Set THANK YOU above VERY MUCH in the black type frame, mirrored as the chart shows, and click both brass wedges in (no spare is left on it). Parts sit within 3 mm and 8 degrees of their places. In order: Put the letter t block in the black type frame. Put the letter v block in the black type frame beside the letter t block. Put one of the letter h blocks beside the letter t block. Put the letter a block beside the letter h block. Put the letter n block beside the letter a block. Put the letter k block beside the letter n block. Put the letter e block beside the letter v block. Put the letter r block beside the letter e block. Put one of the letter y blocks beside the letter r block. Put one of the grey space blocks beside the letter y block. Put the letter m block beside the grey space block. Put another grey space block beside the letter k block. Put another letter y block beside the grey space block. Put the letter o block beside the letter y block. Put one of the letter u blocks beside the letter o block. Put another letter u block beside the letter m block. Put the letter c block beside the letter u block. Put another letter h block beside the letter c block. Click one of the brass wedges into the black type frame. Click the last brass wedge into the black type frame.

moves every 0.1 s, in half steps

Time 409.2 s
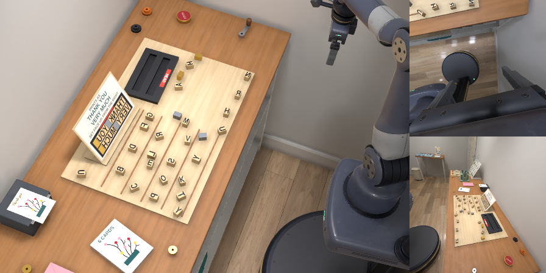C557 R609835547500600500524500597110e629745470

hold
R497500490
R491500478
R484500457
R474498435
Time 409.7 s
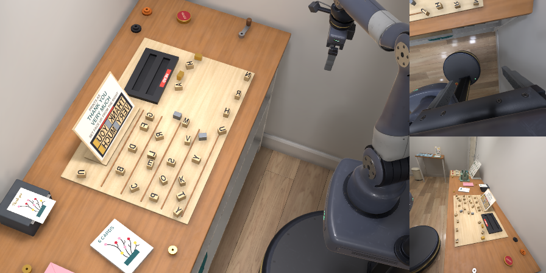C557 R606835540500600500524500597110e630744467

R473498431
R479500444
R485500461
R490500476
R496500489
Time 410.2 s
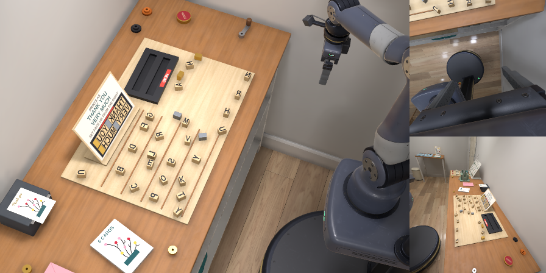C557 R602835528500600500524500597110e632742457

hold
R500500500
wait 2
B502497499
B507489496
B513478493
